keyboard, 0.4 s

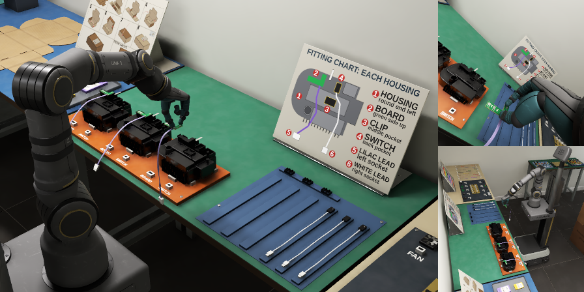R -111 822 1370, 1 100 -1, 81 0 58, 6, tips 13 26 104, 14 50 105, 5 37 53. Base. Camera 1079, -1 55 84, 100 1 0

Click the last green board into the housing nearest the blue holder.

> a52 f9 w55 x5
